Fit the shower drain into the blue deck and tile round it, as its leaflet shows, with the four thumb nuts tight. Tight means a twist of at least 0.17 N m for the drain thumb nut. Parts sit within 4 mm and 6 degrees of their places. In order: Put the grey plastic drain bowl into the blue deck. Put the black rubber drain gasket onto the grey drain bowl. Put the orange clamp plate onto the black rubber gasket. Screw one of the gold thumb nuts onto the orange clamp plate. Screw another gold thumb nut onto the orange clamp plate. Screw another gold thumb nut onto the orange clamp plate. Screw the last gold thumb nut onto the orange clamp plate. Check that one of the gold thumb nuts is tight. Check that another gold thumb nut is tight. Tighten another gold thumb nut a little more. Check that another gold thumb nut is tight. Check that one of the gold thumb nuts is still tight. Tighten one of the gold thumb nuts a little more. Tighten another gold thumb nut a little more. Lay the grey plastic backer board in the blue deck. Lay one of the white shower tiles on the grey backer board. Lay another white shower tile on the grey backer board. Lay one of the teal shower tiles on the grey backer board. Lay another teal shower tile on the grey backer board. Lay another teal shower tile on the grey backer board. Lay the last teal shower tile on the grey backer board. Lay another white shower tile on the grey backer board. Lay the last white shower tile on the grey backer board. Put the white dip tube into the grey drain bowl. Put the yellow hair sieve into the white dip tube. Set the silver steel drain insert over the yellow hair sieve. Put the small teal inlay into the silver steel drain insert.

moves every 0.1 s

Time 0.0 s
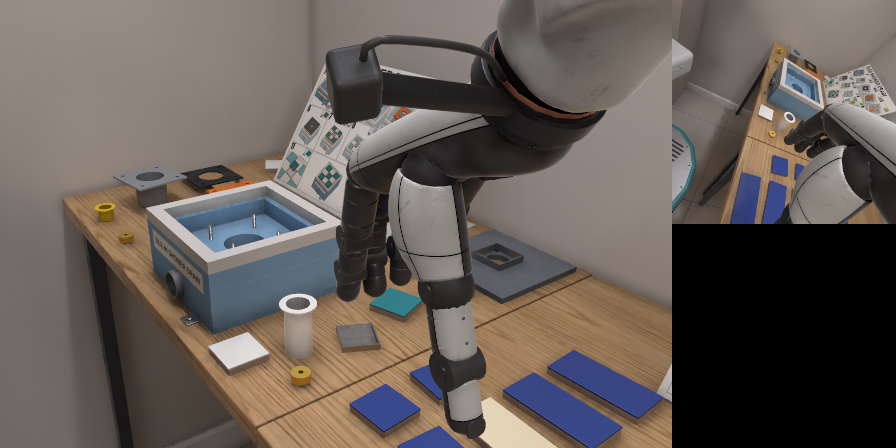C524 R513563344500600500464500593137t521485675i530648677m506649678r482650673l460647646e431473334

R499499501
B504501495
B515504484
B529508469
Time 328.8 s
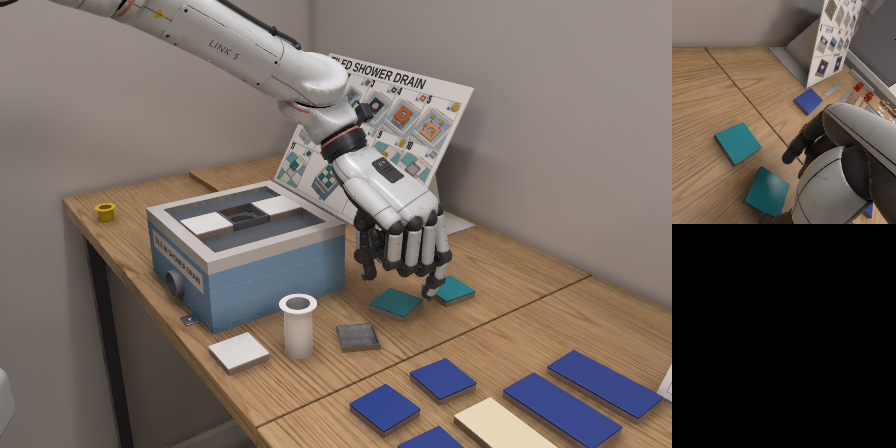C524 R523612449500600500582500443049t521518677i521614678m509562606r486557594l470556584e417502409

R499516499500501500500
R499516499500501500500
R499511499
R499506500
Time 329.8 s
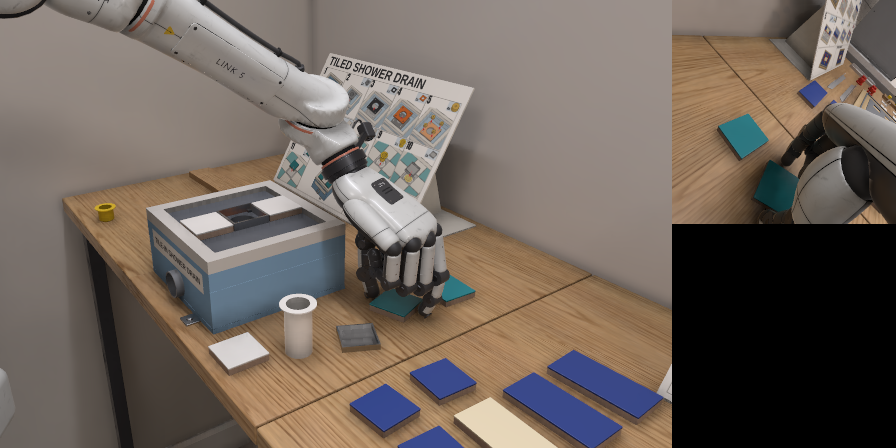C524 R523618449500600500581500442043t521522677i521610678m509562606r486557594l470556584e419504411

Rt500511500i500488500
R498502499t500499500i500495500
Rt501502499i501495499m500500499r500500499
Rt501507498i501491497m500499495r500500496l501501497
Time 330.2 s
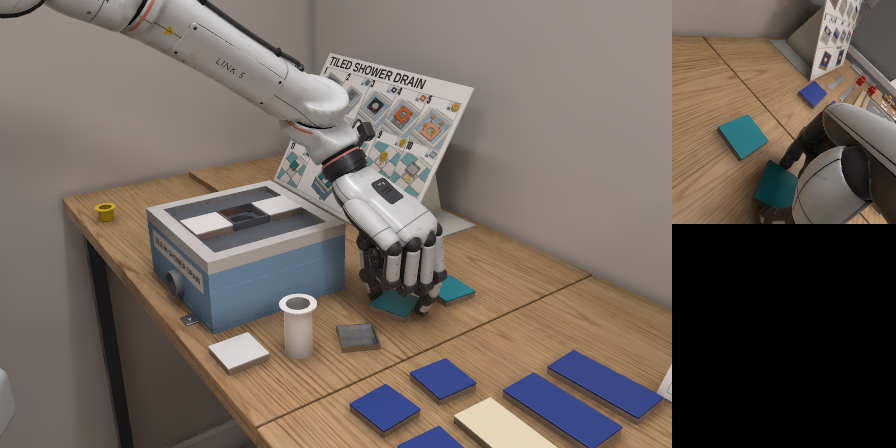C524 R524618449501600500582500442034t521527677i522603678m509562605r486557593l470556584e419504410

Rt501512498i501488497l501501496
Rm500500495r500500496
Rt500512498i501488498m500500495r500500496l501501497
Rr500500496l501501497
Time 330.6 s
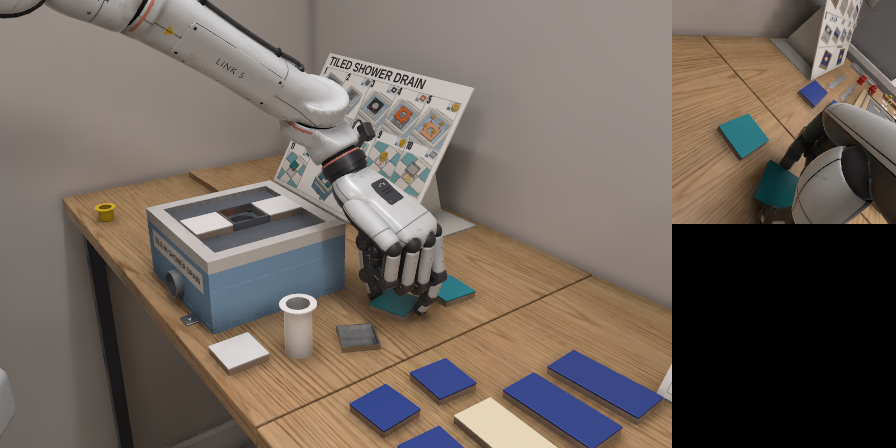C524 R523618449500600501582500442033t521528676i521602677m509562599r486557589l470557580e419504410

Rm500500496r500501496l501501497
Rm500500496r500501496l500501497
hold
R498500499m500500496r500501496l500501497
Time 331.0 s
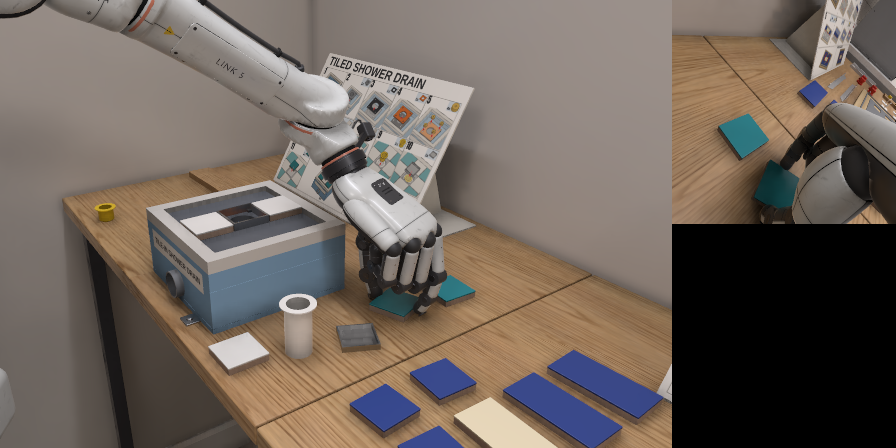C524 R523618449500600501582500442033t521528676i521602677m509561594r486558584l470558576e419504410

R498490499499499500500
R498478499499497500500m500501497r499501497l500501497
R499459500500493499500
R498447500500488499500m500502498r499502498
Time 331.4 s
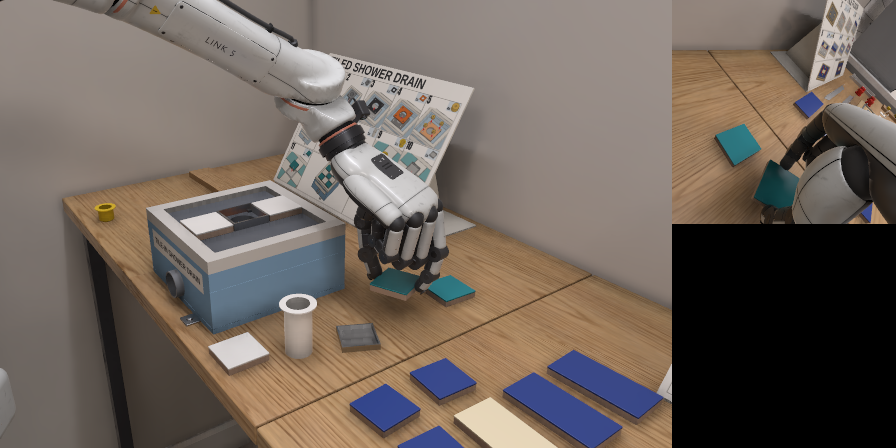C524 R523606449501600500586499448033t521528676i521602677m509562590r486559580l469559573e415501408

R492443504499482499500
R484447510499477498500
R473459520499473498500
R464473527499472498500
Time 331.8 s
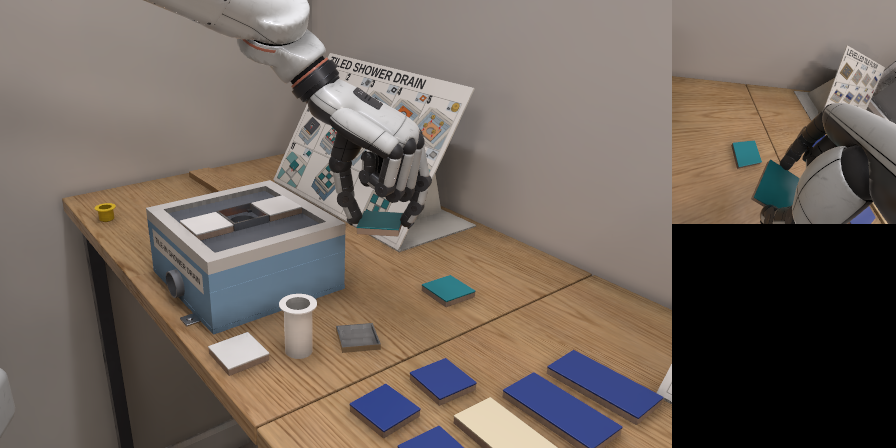C524 R515586456504600499598496482034t521528676i521602677m509564589r485560580l469560572e402492398

R459486532500473498500
R455494535501474498500
R454498535501476499500
R455499535501477499500
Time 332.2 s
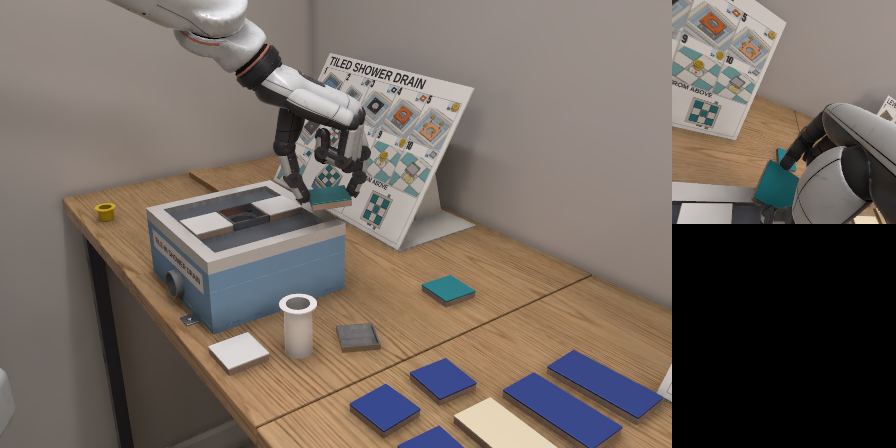C524 R496584470508600501598492521034t521528676i521602677m509564589r485560580l469560572e389487391

R456499535501478500500
R455499536501480500500
R455500535502483500500
R457503533502485500500
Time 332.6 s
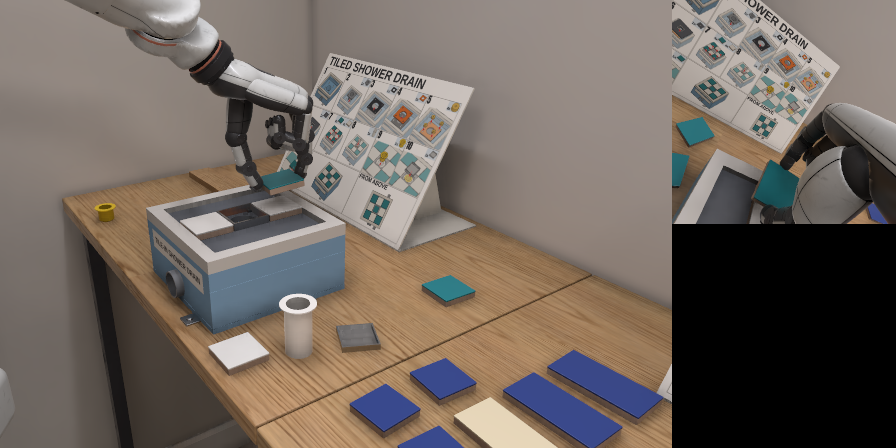C524 R476584485510599503587490548034t521528676i521602677m509564589r485560580l469560572e383486388

R468507524501488501500
R481510515501490501500
R491509507
hold
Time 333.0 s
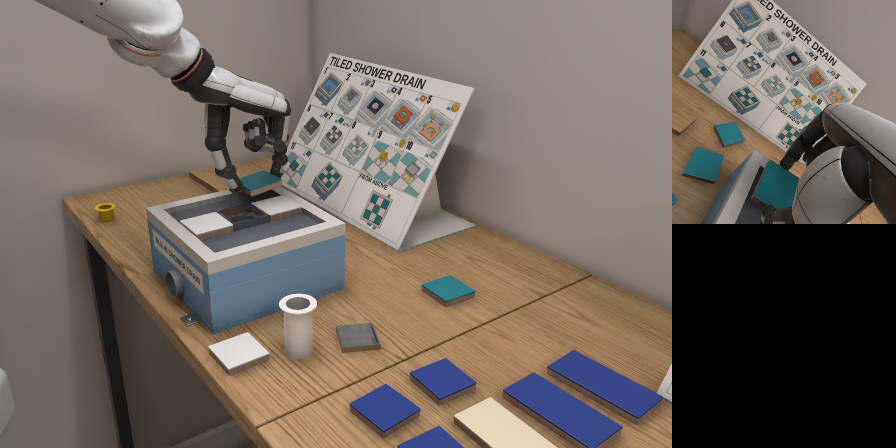C524 R469587491510599505581489557034t521528676i521602677m509564589r485560580l469560572e382486388

hold
R500499499501500501500
hold
hold
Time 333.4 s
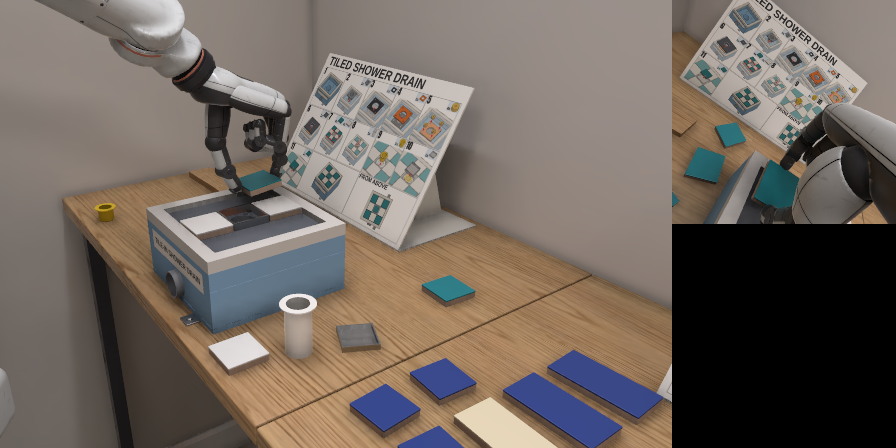C524 R469587491509599506581490557034t521528676i521602677m509564589r485560580l469560572e382486387

hold
R500502499
R500504498501500501500
R500505498
